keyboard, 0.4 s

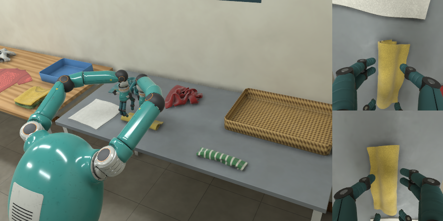R -211 1085 1549, -1 100 1, -50 0 -87, 54, tips 0 -36 145, 12 35 147, -12 35 146. L -326 1084 1615, 1 100 0, 50 -1 87, 53, tips 0 36 146, 12 -34 147, -12 -34 147. Base. Camera 1153, -5 56 82, 100 10 0

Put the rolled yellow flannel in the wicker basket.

R> f13 w1 z13 thumb 0 -3 0 index 0 3 0 middle 0 3 0 L> f14 w1 z15 thumb 0 4 0 index 0 -5 0 middle 0 -5 0
